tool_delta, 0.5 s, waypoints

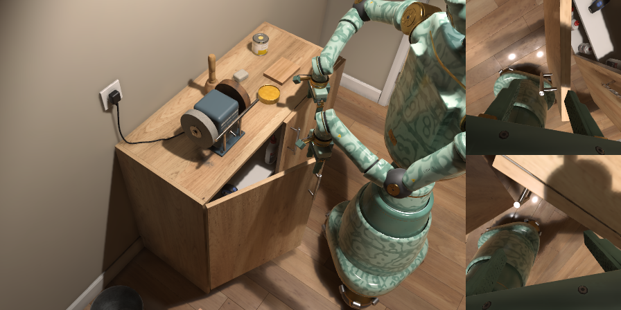R 348 1323 1300, 0 100 0, -14 0 99, 110. L 312 1307 1004, -7 100 -2, -19 0 98, 64. Camera 1715, 2 78 62, 100 -2 0

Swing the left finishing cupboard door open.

R500500500 L597503504506519473500
